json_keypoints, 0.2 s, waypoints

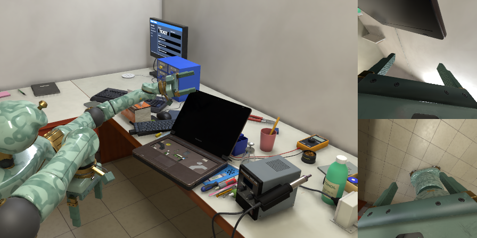R 409 51 138, 0 0 -100, 0 -100 0, 110. L 522 811 282, 94 19 28, -28 89 35, 110. Camera 838 -582 766, -24 87 -43, 96 27 2
{"right": {"points": [409.0, 51.5, 258.0, 408.7, 116.5, 138.0, 408.7, -13.5, 138.0]}, "left": {"points": [408.6, 789.1, 248.8, 503.6, 869.6, 304.7, 540.0, 753.4, 259.1]}}

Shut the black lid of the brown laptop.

{"right": {"points": [409.0, 51.3, 258.0, 408.7, 116.3, 138.0, 408.7, -13.7, 138.0]}, "left": {"points": [380.2, 800.2, 234.8, 488.3, 871.5, 277.8, 508.0, 752.5, 229.4]}}
